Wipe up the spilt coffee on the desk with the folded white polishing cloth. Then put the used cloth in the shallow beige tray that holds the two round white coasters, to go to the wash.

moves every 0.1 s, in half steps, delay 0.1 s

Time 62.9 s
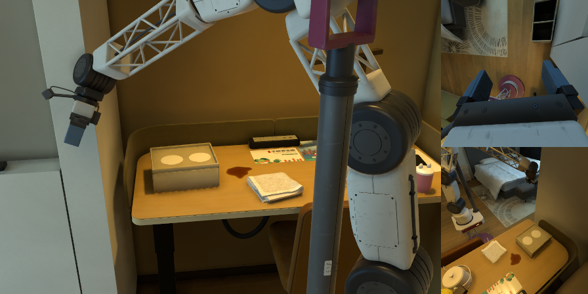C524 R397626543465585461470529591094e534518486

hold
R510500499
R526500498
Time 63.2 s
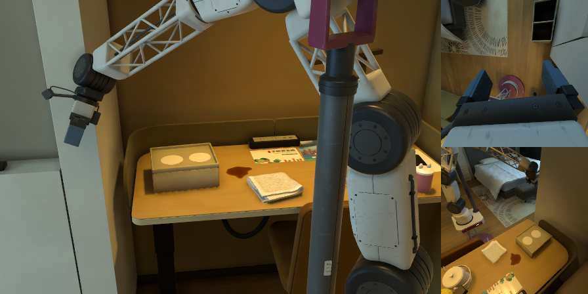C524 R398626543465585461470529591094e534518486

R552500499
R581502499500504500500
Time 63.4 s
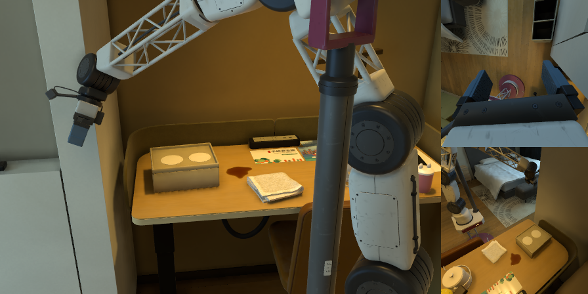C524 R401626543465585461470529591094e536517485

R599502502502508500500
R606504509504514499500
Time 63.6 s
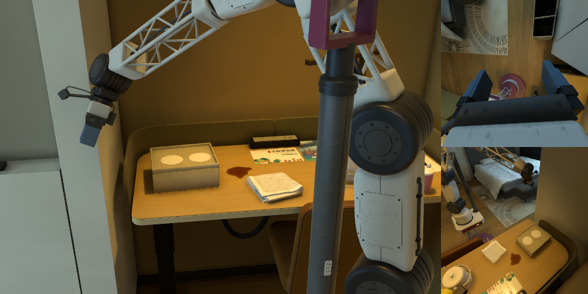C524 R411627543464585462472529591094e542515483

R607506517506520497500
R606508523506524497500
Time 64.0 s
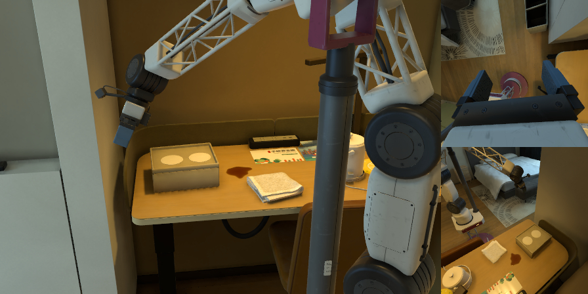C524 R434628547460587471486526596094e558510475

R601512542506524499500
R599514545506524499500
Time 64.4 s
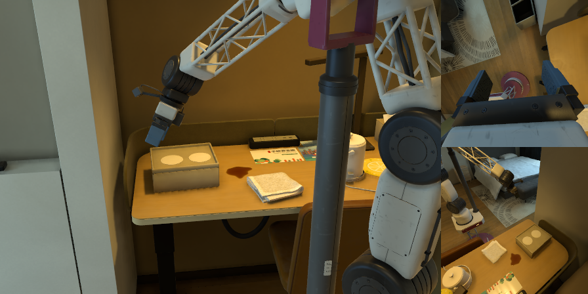C524 R453630554456588481501522597094e571508469

R595518555508524497500
R593520558506524497500
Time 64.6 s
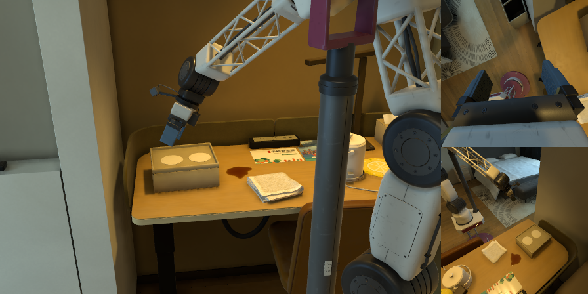C524 R466633561455589488512519597094e575507466

R591520560506524497500
R592524562506524497500
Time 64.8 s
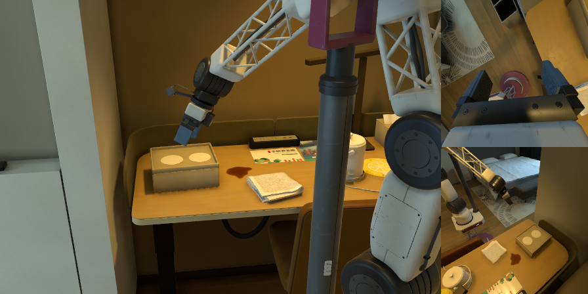C524 R476635567455589494521518596094e578507465

R590526562508524499500
R586528565508524499500
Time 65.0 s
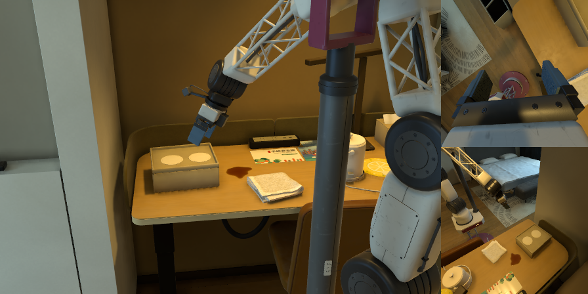C524 R486637573455590499530515594094e580507464

R584530567506524497500
R584532569506524497500
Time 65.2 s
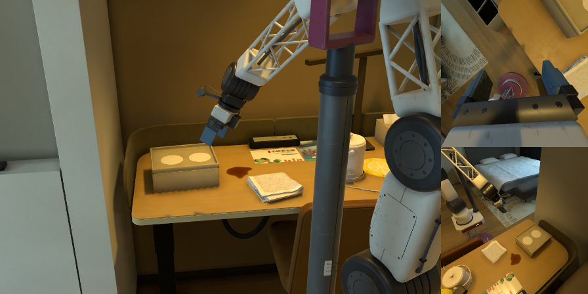C524 R495640580456590506538513592094e581507464

R583536569506524497500
R581538569508524497500
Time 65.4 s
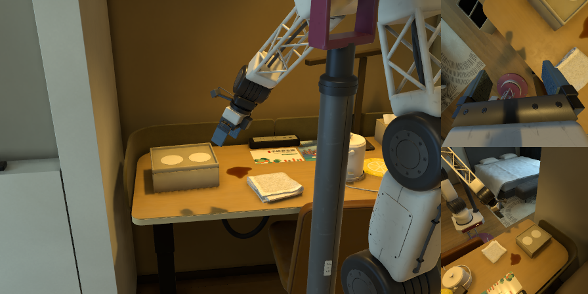C524 R504644587457590511546511588094e581508466

R579542572508524497500
R577544572506524499500
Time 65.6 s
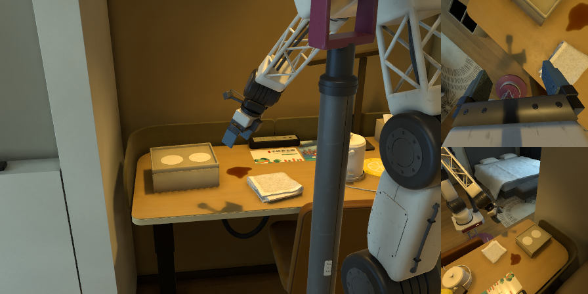C524 R511647592459590515552509585094e581508470

R573550571506524499500
R570554569508524497500
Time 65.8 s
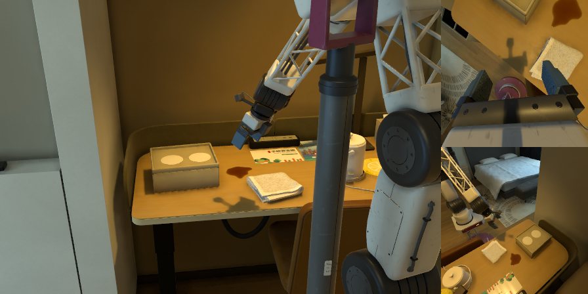C524 R521653602461589522561507579094e580509474

R566560567508526497500
R562568566506526497500
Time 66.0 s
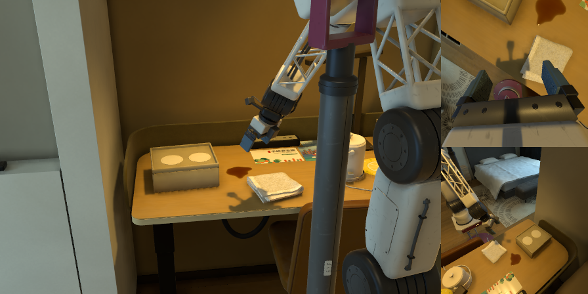C524 R529659609464589528568505573094e580511480

R557576561506524497500
R548580556506522499500
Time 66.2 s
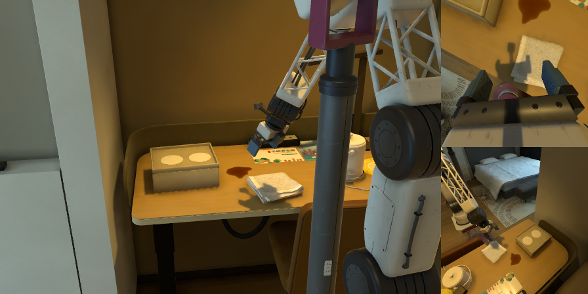C524 R535666615467589532574503567094e579513487

R536570543506518499500
R522552527504514497500
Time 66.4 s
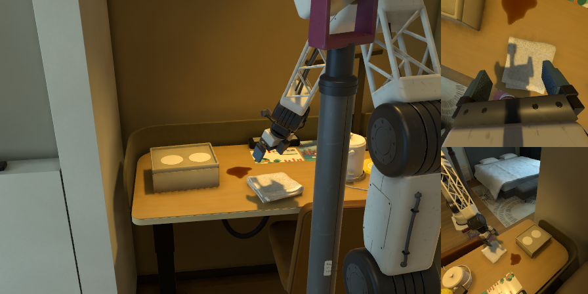C524 R540674620470588536579502561094e579516495

R510530515504508497500
R503514506502504500500
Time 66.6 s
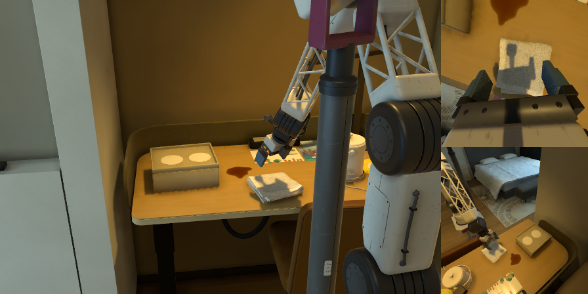C524 R542678622472588538581501558094e578519500

hold
hold
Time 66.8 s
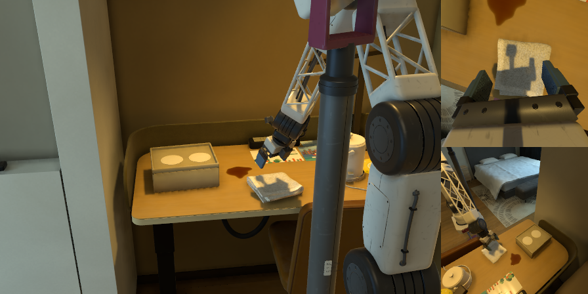C524 R542680623473588539582500557094e578520501

hold
R500512500
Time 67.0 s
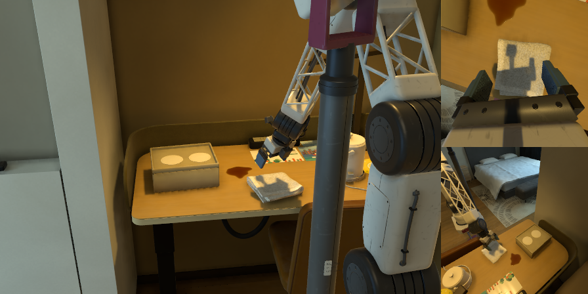C524 R542680623473588539582500557094e578520501

R502530500
R504552501
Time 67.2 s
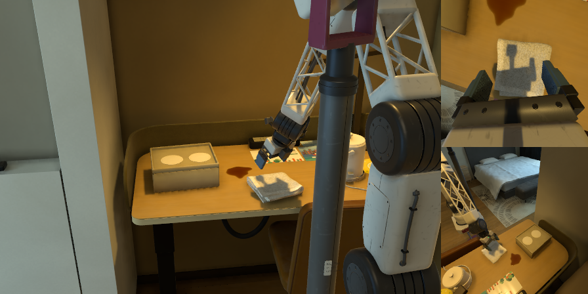C524 R542682623473588539582500557094e578520502

R506564501
R506560499
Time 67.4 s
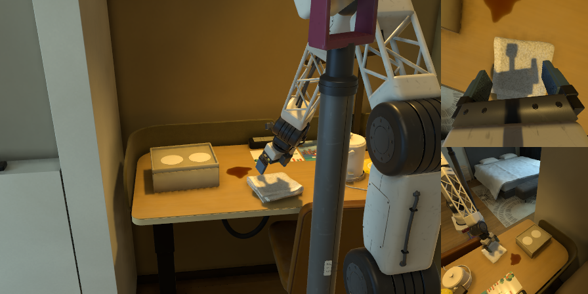C524 R543688623473588539582500557094e577523504

R504546499
R502538500
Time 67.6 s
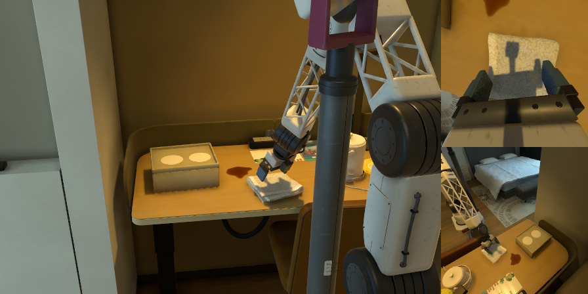C524 R544694623473588539582500557094e577527507

R500536500
R500532500
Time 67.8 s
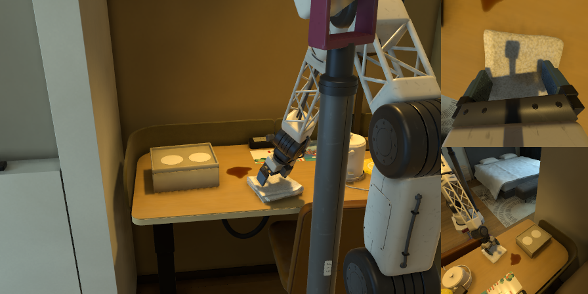C524 R544698623473588539582500557094e577530509

R500526498
R500514500
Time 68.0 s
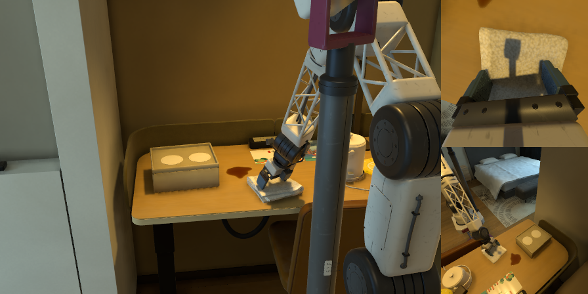C524 R544701623473588539582500557094e577533510

hold
hold
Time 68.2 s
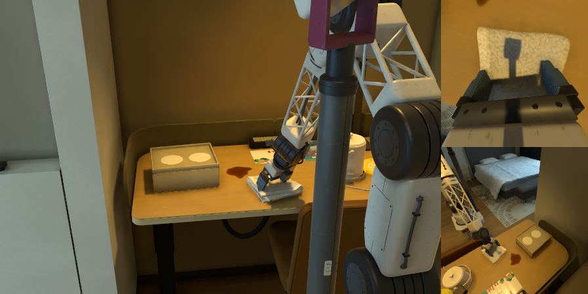C524 R544702623473588540582500557094e577534510

R500508500
R500510500500500500490
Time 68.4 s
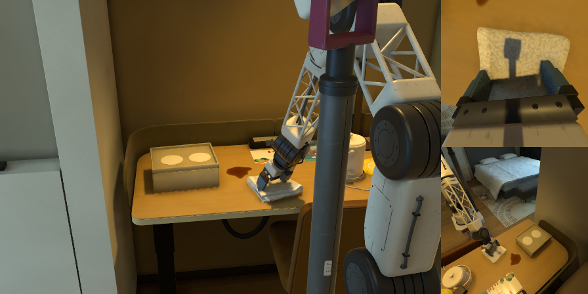C524 R544702623473588539582500557094e577534510

R500508498500500500490
R500508498500500500490
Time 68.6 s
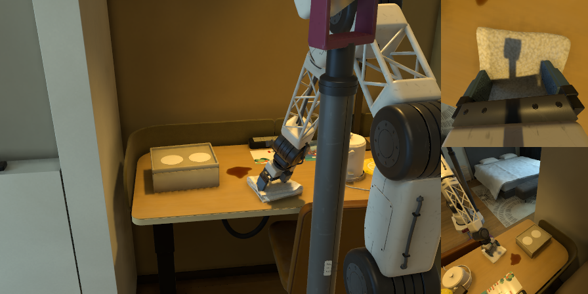C524 R544702623473588540582500557094e577534510

hold
hold
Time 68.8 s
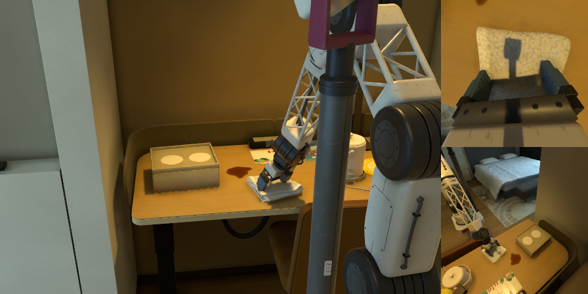C524 R544702623473588540582500557087e577535510

R500508500500500500490
R500508500500500500490
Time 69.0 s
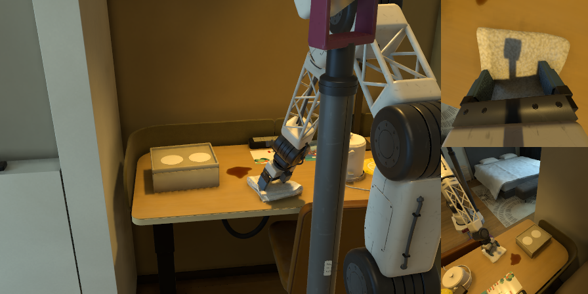C524 R544702623473588540582500557078e577535510

R500506500500500500490
R500506500500500500490
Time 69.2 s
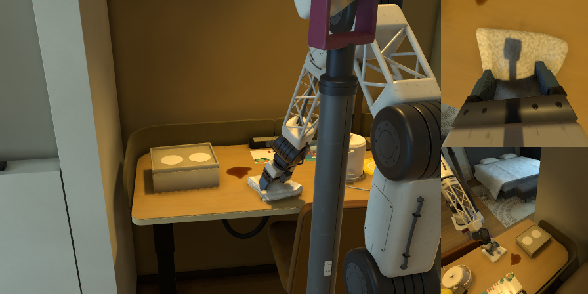C524 R544702623473588540582500557069e577535510

R500508500500500500490
R498508498500500498490
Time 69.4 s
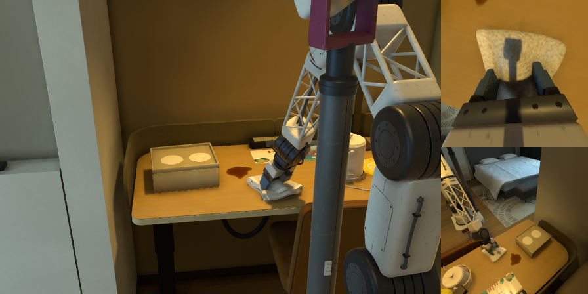C524 R544702623472588540583500556059e577535510

R498506498500500498490
R500508500500498500490
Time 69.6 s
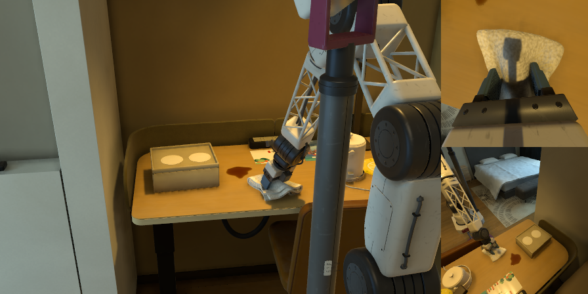C524 R544702623473588540583500556050e577534510

R500508500500500500490
R500506498500500500490
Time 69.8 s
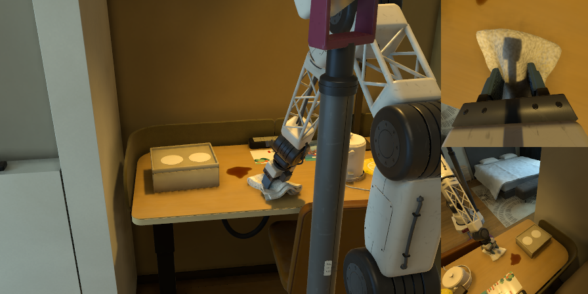C524 R544702623473588540582500557040e577535510

R500508498500500500490
R500508500498500500490
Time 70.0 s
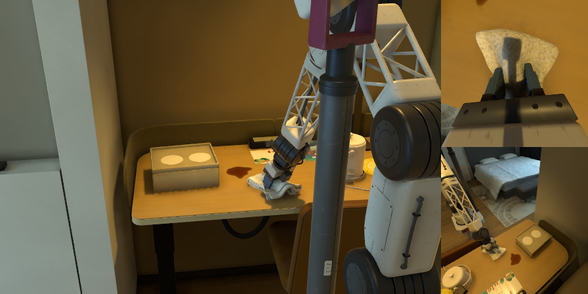C524 R544702623473588540582500557038e577534510

R500506500498500500490
R500508500500500500490
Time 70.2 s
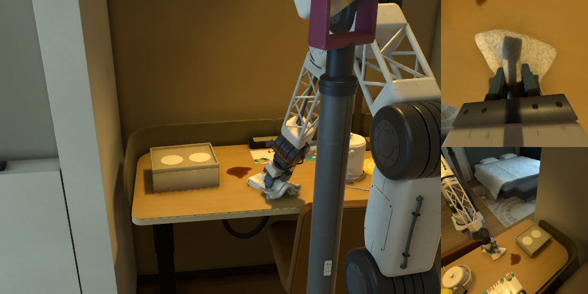C524 R544702623473588539582500557024e577534510

R498508498500500500490
R498508498500500500490
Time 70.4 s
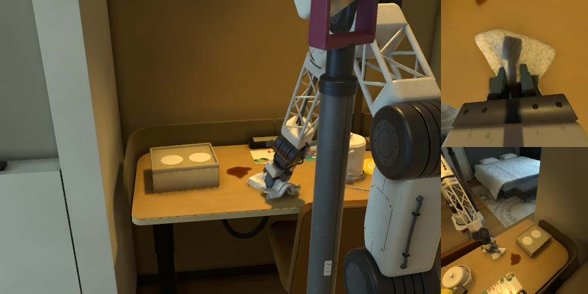C524 R544702623473588540582500557020e577534510

R500508498500500500490
R500506498500500500490
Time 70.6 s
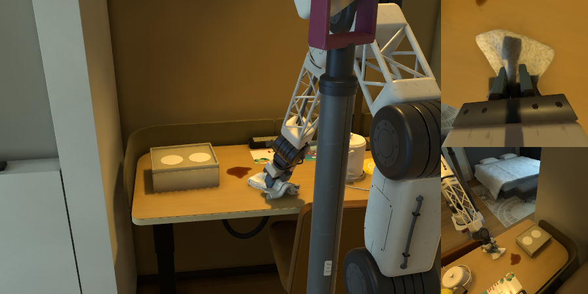C524 R544702623473588540582500557019e577534510

R498492500500500500490
R493474507
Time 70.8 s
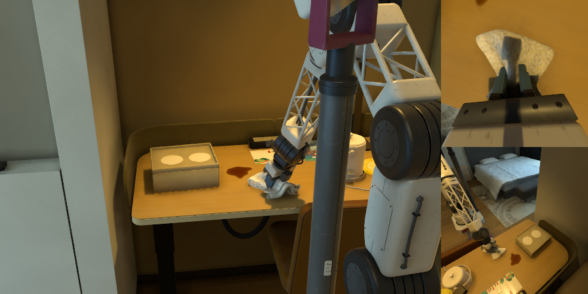C524 R544702623473588540583500556019e577534510

R481452523500496500500
R465438541500492500500
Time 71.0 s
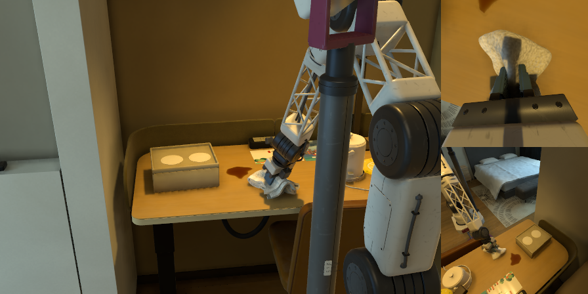C524 R543699624473588540582500557018e576532510

R452452557500482502500
R439476571500472502500
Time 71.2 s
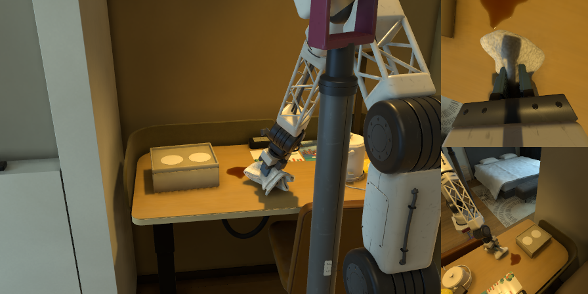C524 R539692629471588539580500560018e575528511

R430492579502468502500
R429498583503468504500
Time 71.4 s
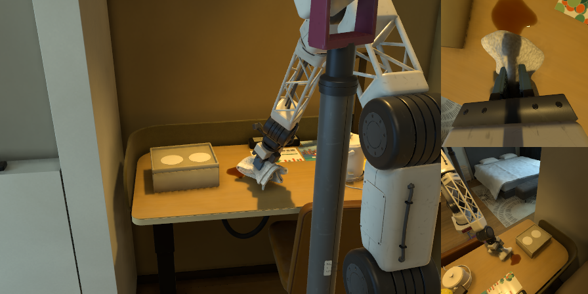C524 R532690638467587536574500568018e573529517

R431506581503468504500
R438516573503472504500
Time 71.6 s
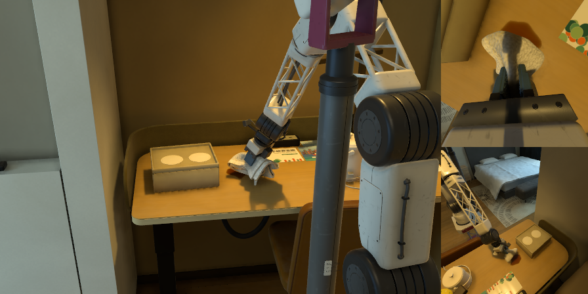C524 R524691646462587532566501576018e571533524

R457538551502482502500
R478556527
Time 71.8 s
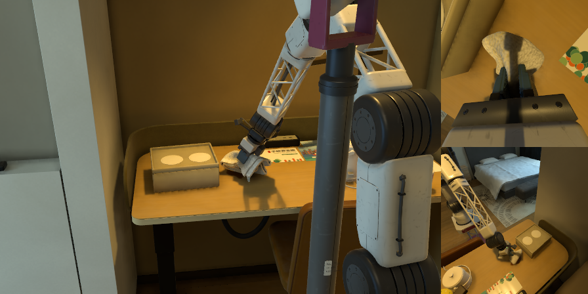C524 R518693654459586529559500581018e568538531

R491554509e491540525
R498536502
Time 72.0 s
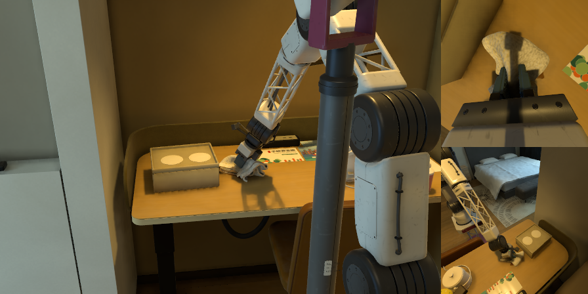C524 R516699656458586529558500582018e566542536

R500518500
R502510498
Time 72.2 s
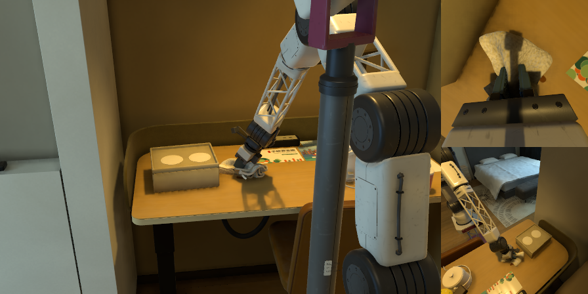C524 R516702656458586529558500582018e565545537

hold
hold
